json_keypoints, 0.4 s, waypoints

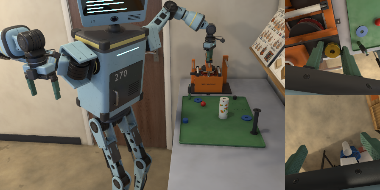R 126 -498 1234, 0 1 -100, 97 26 1, 110. L 232 702 1051, 0 -1 -100, 5 -100 1, 36. Base. Camera 1004 -939 1627, -59 68 -43, 77 63 -7
{"right": {"points": [125.8, -499.0, 1353.9, 63.4, -514.8, 1233.5, 189.0, -481.3, 1234.3]}, "left": {"points": [232.1, 703.1, 1170.8, 233.7, 674.2, 1050.9, 230.6, 730.6, 1050.6]}, "base": [0.0, 0.0, 0.000]}

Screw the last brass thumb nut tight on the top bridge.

{"right": {"points": [125.3, -498.8, 1354.1, 63.1, -514.7, 1233.7, 188.7, -481.3, 1234.5]}, "left": {"points": [231.9, 703.1, 1170.6, 233.6, 683.8, 1050.7, 230.7, 721.1, 1050.5]}, "base": [0.1, -0.1, 0.000]}
